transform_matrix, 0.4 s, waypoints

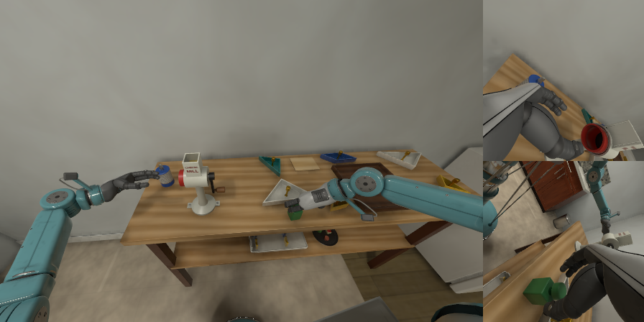R 389 -300 87, 39 -3 -92, 9 100 0, 61, tips 15 9 124, 21 85 126, 4 85 125. L 570 193 169, -17 -99 0, -91 15 38, 62, tips 15 -9 124, 21 -85 126, 4 -85 125. Base. Head -14 41. Camera 127 -20 583, 73 -18 -66, -24 -97 0
right matrix: -0.919 0.086 0.386 0.389 0.081 0.996 -0.029 -0.300 -0.387 0.004 -0.922 0.087; gripper: 0.061; thumb: 0.015 0.009 0.124; index: 0.021 0.085 0.126; middle: 0.004 0.085 0.125
left matrix: 0.374 -0.912 -0.167 0.570 -0.064 0.155 -0.986 0.193 0.925 0.380 -0.001 0.169; gripper: 0.062; thumb: 0.015 -0.009 0.124; index: 0.021 -0.085 0.126; middle: 0.004 -0.085 0.125
base: 0.000 0.000 0.000
head: -0.245 0.716

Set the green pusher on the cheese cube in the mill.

right matrix: -0.920 0.074 0.385 0.406 0.067 0.997 -0.032 -0.301 -0.386 -0.004 -0.923 0.048; thumb: 0.015 0.008 0.124
left matrix: 0.375 -0.912 -0.167 0.570 -0.061 0.155 -0.986 0.193 0.925 0.380 0.003 0.169; index: 0.021 -0.086 0.126
